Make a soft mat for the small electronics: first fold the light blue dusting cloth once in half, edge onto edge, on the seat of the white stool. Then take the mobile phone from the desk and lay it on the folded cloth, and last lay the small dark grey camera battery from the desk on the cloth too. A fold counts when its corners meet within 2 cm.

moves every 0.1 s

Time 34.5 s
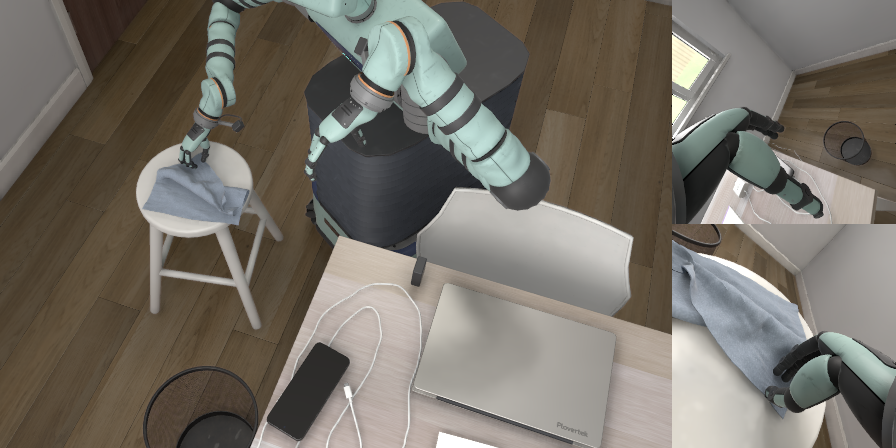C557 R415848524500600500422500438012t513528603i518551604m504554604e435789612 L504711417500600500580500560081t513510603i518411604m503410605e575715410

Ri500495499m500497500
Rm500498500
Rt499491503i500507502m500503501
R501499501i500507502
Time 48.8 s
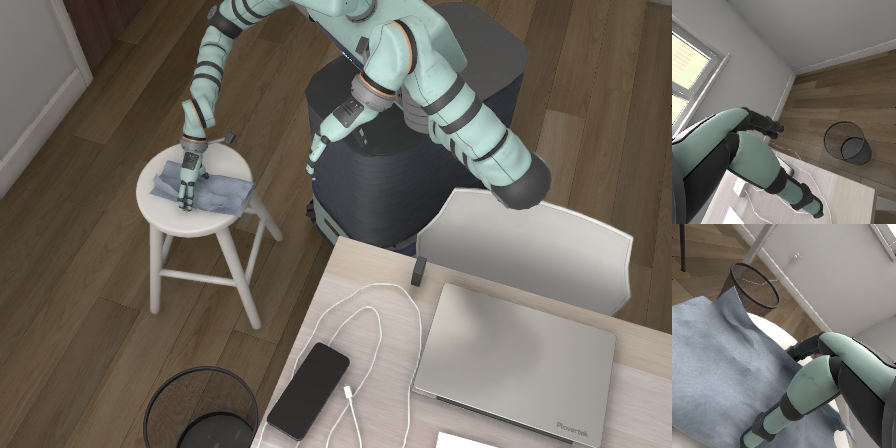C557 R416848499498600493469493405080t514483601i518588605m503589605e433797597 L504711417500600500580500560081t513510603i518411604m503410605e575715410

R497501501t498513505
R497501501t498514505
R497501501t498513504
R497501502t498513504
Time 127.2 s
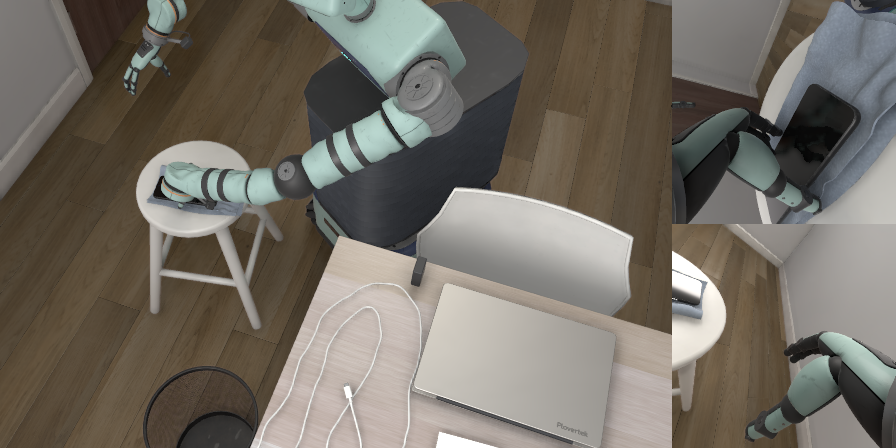C557 R385816562501600500420501440080t512490603i518589604m503590605e427714616 L411848501466594506484500401059t513510603i513413604m505464562e485779460

Lt500503499i500497499
hold
Lt500498501
hold
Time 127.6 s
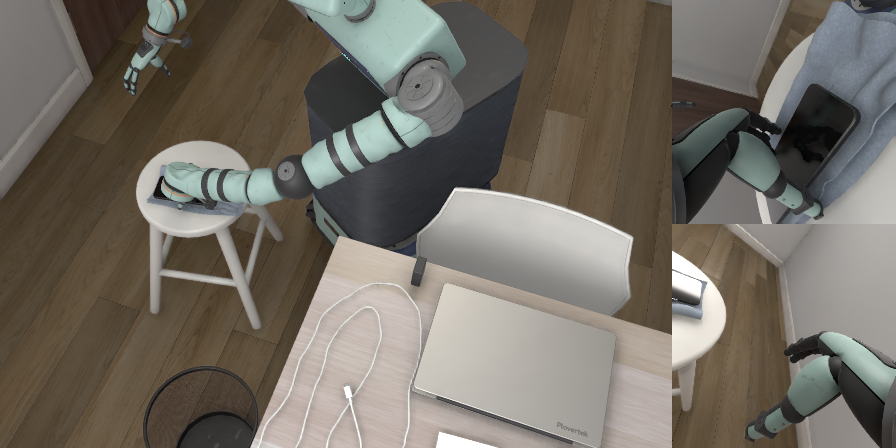C557 R385816562501600500420501440080t512490603i518589604m503590605e427714616 L411848501466594506484500401062t512511603i513411604m505464563e485779460

hold
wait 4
L502497499
L502496499
L502494500
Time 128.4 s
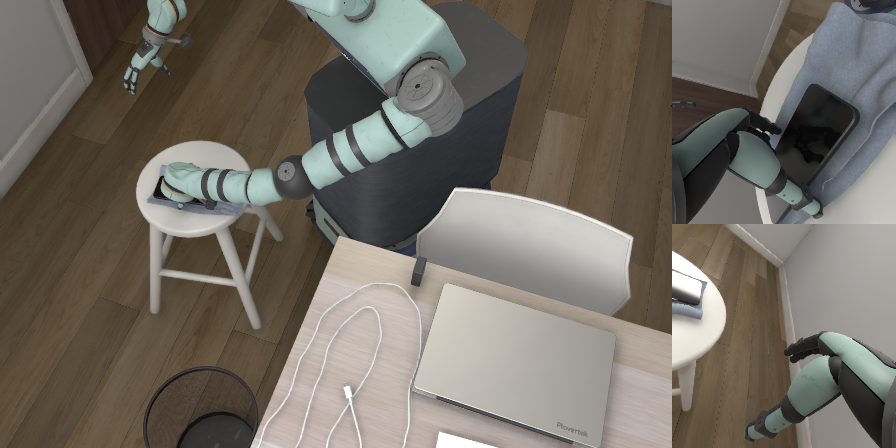C557 R385816562501600500420501440080t512490603i518589604m503590605e427714616 L411847501466594506484500401061t512510603i513411604m505464563e485778459

L502491501
L502488500
L502489500
hold
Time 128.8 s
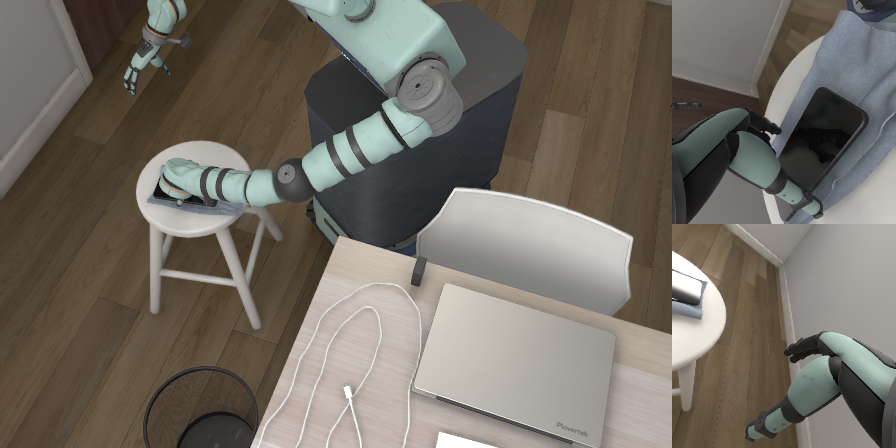C557 R385816562501600500420501440080t512490603i518589604m503590605e427714616 L411844501466594506484500401061t512510603i513411604m505464563e485777457

L502497500
hold
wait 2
R502496501 L501496500
R502490501e502500506 L501490500500500501500e503498510
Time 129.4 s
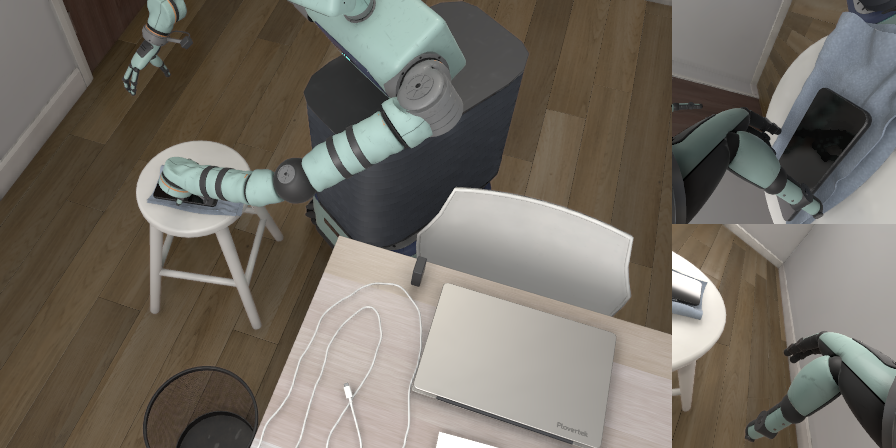C557 R385816562501600501420501440080t512490603i518589604m503590605e427714616 L410843501466594506484500401061t512510603i513411604m505464563e485777457

R502481501499500501500e505498513 L501481499e506491519
R503474502e507495518 L501473499499500501500e506479528
R503471504500500501500e508494518 L500469499499499501500e503471532
R502472503e509498520 L502467499499499501500e503468526
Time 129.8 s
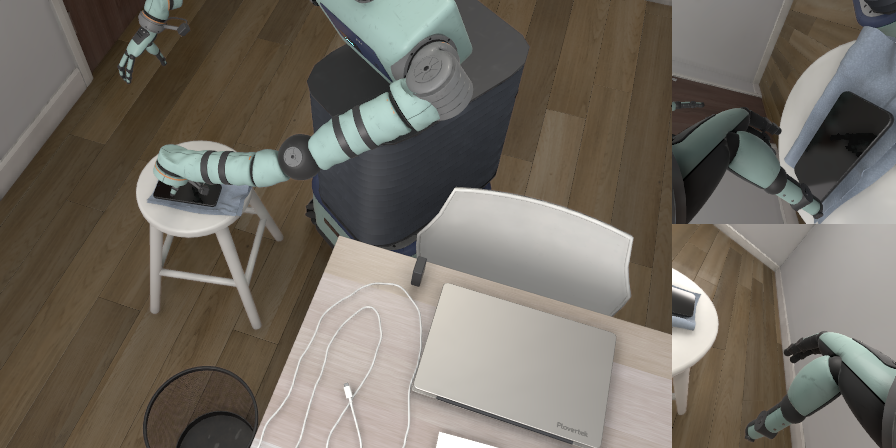C557 R385804562499600500420499440080t512490603i518589604m503590605e430710622 L409831501465593505484499401061t512510603i513411604m505464563e487769465

R502477502e509507522 L503465499498500502500e503465517
R503479502e509509521 L501457498497500504500e504463508
R503478501e509509518 L500454498497500504500e503460509
R503478500e508507514 L500453498497500504500e502459509
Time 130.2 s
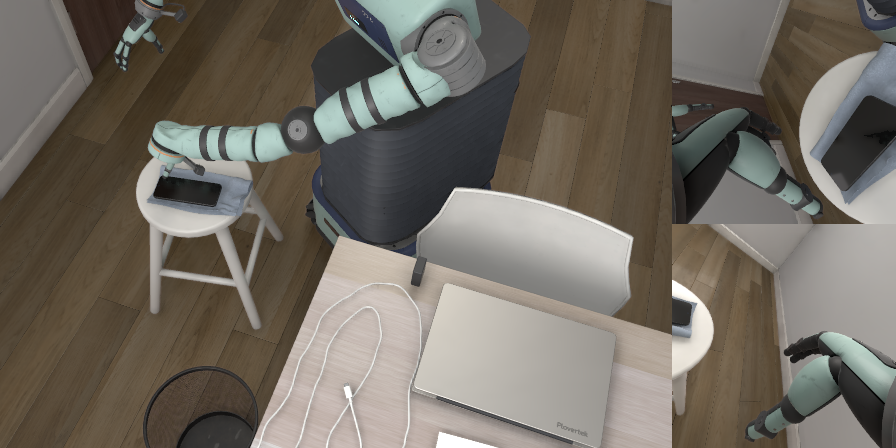C557 R385795562499600500420499440080t512490603i518589604m503590605e434710630 L408813500460592501484494401061t512510603i513411604m505464563e489754469

R502479501e507504510 L500453498497500504500e503460508
R502479500e506501507 L500453498498500504500e503461507
R502481499e505501504 L501457498498500503500e503462509
R501483499e504501502 L502461498498500503500e502463511
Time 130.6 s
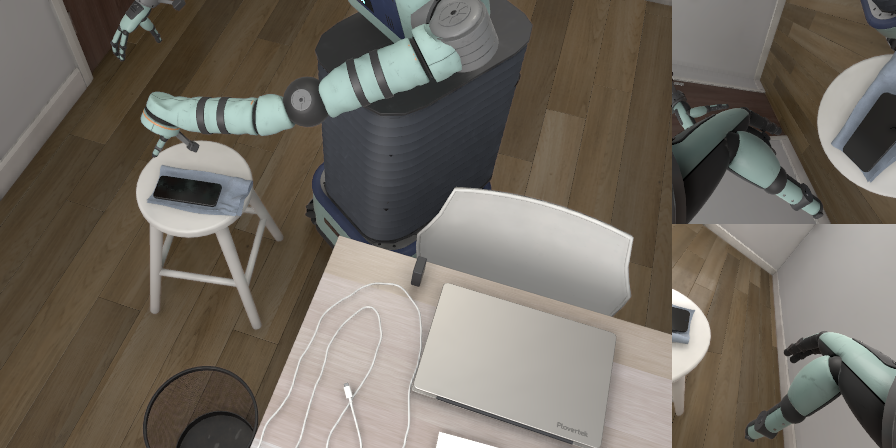C557 R385787562499600500420499440080t512490603i518589604m503590605e437709633 L407794499455589498485490402061t512510603i513411604m505464563e491737471

R501488500500500499500e504503501 L502469500498500502500e499458524
R502495501501500499500e503506500 L503481500e497466527
Le498486514
hold
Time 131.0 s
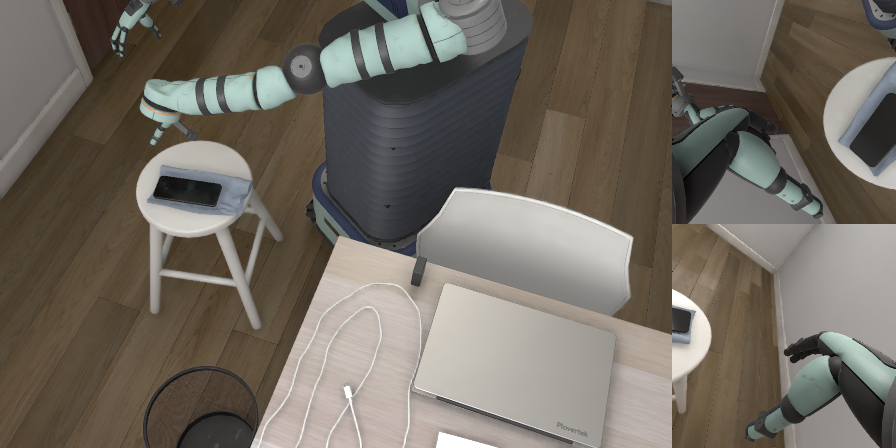C557 R386786562501600500420501440080t512490603i518589604m503590605e439710634 L407788499455589496485488402061t512510603i513411604m505464563e491724479

L501498499500500501500
hold
hold
L504495500
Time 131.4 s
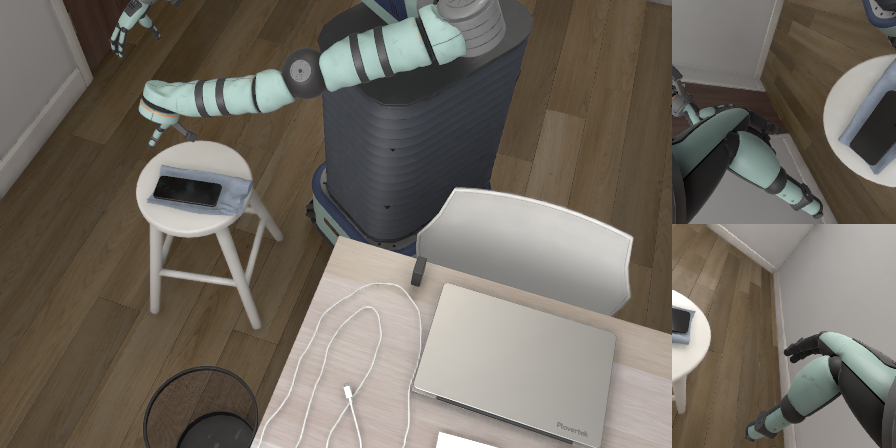C557 R386786562500600501420501440080t512490603i518589604m503590605e439710634 L407788499454589497485488402061t512510603i513411604m505464563e491725478

hold
hold
hold
R501498500
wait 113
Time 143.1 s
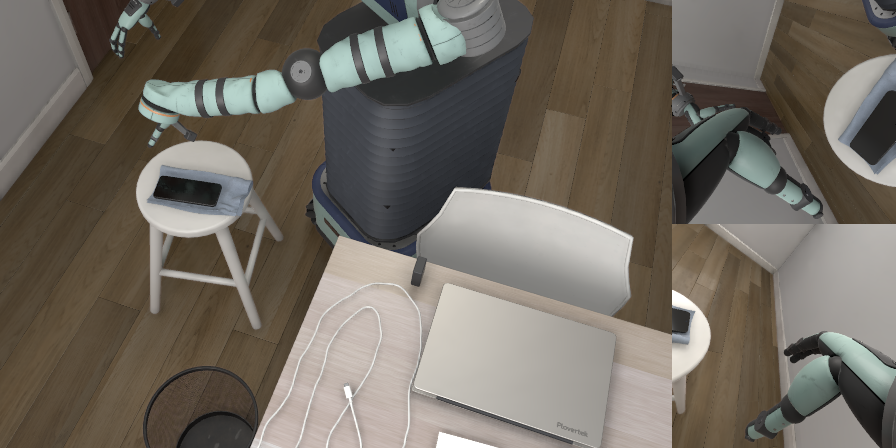C557 R385786562500600500420501440080t512490603i518589604m503590605e439710634 L407788499454589497485488402061t512510603i513411604m505464563e491726477

L507494493500496501500t500496501i500504501
L513491487499493501500t500490501i500510501e519522452
L521489480499489501500i500508501e525518445
L526487474499485502500i500506500e529512445
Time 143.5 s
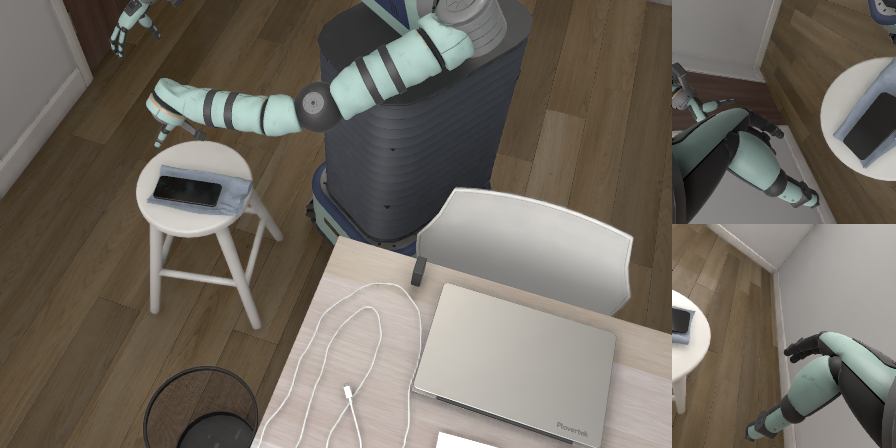C557 R385786562500600500420501440080t512490603i518589604m503590605e439710634 L411785493453588490495486401048t513502605i513420605m505464563e498733460

L529485471499482502500t500495500i500504500
L529483470500482502500t500493501i500508501m500500499
L528484469500482502500t500498500i500502500
L528484469499481502500
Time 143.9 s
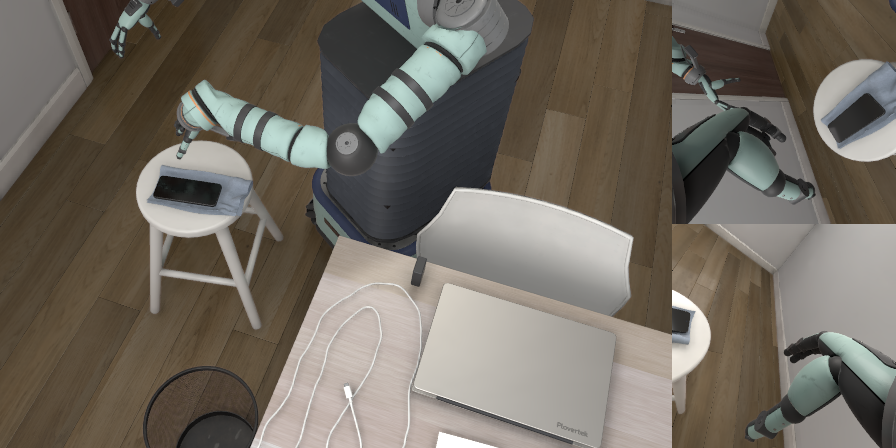C557 R386785562500600500420501440080t512490603i518589604m503590605e439710634 L423779480455586476523486404039t513496605i513426606m505463562e513734439

L528484468499481502500
L527484468499482502500
L527484468498481501500m500500501
L527484469498481501500
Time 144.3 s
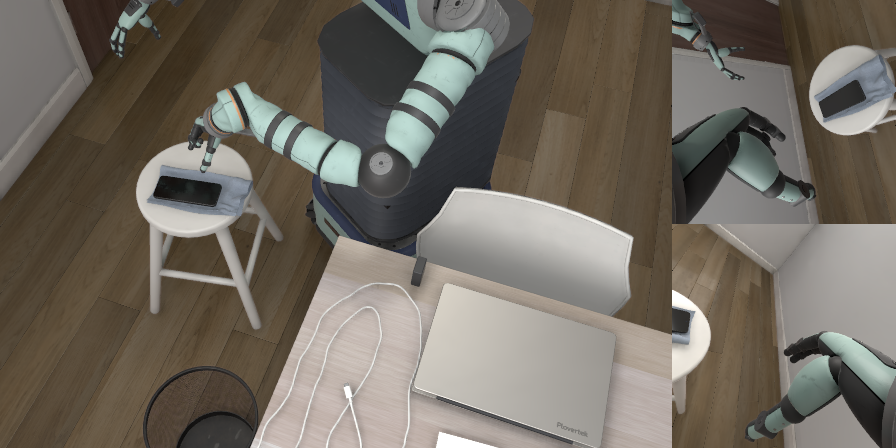C557 R385785562500600500420501440080t512490603i518589604m503590605e439710634 L435772465461584462550485415041t513498604i513424605m505464562e526732427

L527484469499481502500
L527484469499481502500
L527484469499482502500
L526484470498482502500
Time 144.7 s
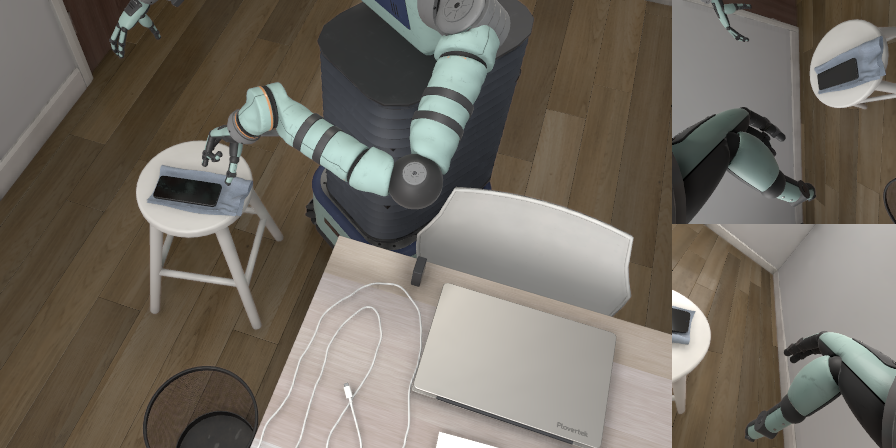C557 R385785562500600500420501440080t512490603i518589604m503590605e439710634 L447765451471582451572486432042t513498604i513424605m505464563e539729419

L527486471498481501500
L527487473498481501500
L527489475498481502500
L527489476498481502500
